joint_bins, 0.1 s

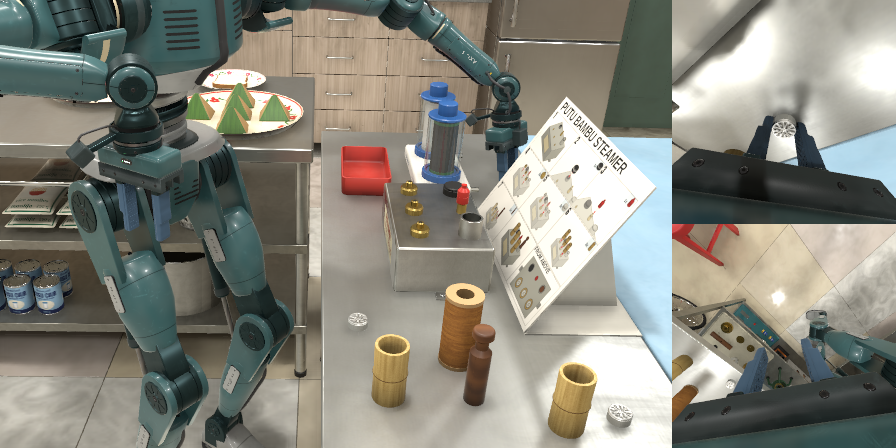R joints 113 81 -122 136 -95 81 137, 302 -301 201, 0 0 -100, -99 -15 0, 47. L joints 72 63 -117 44 -53 45 -38, 452 620 15, 20 -2 -98, 11 99 0, 31. Torso joints 448. Base. Camera 1038 -844 676, -53 71 -47, 79 61 3

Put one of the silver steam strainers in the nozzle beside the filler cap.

128 128 128 128 128 128 128 109 132 130 127 132 125 129 131 42 128 128 128 128
